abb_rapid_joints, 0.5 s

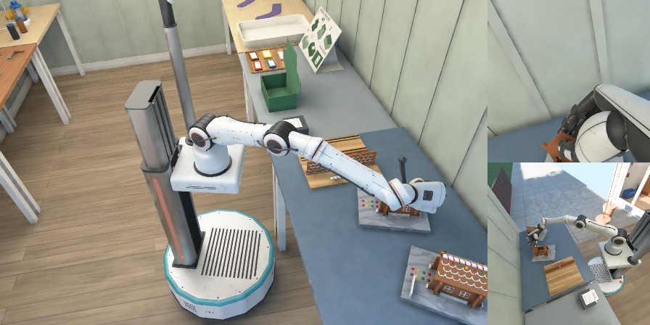R joints 25 68 38 42 71 -45, 894 -125 154, 7 77 -64, 99 -12 -3, 2, tips 21 52 176, 33 75 178, 9 77 177, -15 61 79, -31 59 72. Torso joints 541. Base. Camera 441 -1157 1218, -15 72 -68, 99 13 -8
MoveAbsJ [25.1,68.2,37.7,42.4,70.6,-45.4], vmax, fine, tool0;
g_MoveTo 2.4;
Set_thumb [21.1,52.0,176.2];
Set_index [33.0,74.8,177.9];
Set_middle [8.8,76.6,177.3];
Set_ring [-14.7,60.7,79.4];
Set_little [-31.3,59.3,72.3];
Set_torso [541.3];
Set_base [0.0,0.0,0.0];

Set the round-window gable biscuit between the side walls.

MoveAbsJ [25.1,69.0,38.1,43.2,69.9,-46.3], vmax, fine, tool0;
g_MoveTo 0.0;
Set_thumb [23.1,60.0,174.1];
Set_index [32.8,70.7,176.2];
Set_middle [8.4,73.2,175.8];
Set_ring [-15.0,61.2,78.9];
Set_little [-30.4,58.7,72.1];
Set_base [0.1,0.0,0.0];
